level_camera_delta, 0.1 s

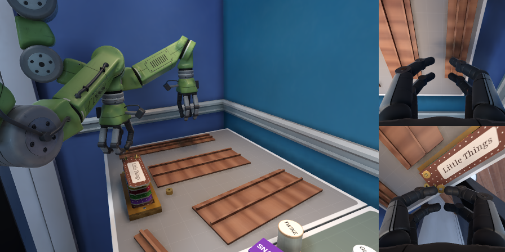R -224 275 626, -4 100 0, -19 -1 -98, 10, tips 18 -14 131, 18 12 130, -18 11 130, -18 -10 130. L -18 247 891, 0 100 0, -36 0 93, 28, tips 18 22 146, 18 -22 146, -18 -22 146, -18 22 146. Base. Camera 386, -2 31 95, 100 5 0

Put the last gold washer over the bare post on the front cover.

R494512516501496500498t500501499i500499499m500499500r500500500 L500500500500500500501t500500500i500500500m500500500r500500500
